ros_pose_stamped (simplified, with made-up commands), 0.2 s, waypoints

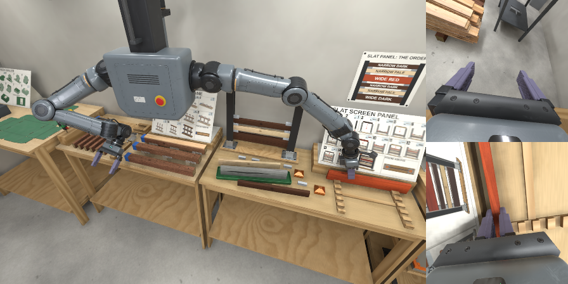R 74 -923 57, -3 -29 -96, -100 9 0, 15. L -190 273 131, -78 22 -59, 11 97 22, 94. Base. Camera -829 -468 840, 78 21 -58, 23 -97 -4
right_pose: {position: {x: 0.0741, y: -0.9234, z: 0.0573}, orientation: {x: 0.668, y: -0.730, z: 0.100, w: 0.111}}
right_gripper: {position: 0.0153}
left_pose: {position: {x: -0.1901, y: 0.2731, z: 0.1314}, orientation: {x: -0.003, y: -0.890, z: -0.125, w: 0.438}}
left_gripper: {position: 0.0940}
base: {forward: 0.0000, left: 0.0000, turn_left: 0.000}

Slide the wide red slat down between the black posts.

right_pose: {position: {x: 0.0750, y: -0.9187, z: 0.1129}, orientation: {x: 0.665, y: -0.732, z: 0.098, w: 0.110}}
right_gripper: {position: 0.0002}
left_pose: {position: {x: -0.1905, y: 0.2730, z: 0.1314}, orientation: {x: -0.002, y: -0.892, z: -0.126, w: 0.434}}
base: {forward: -0.0007, left: 0.0001, turn_left: 0.000}
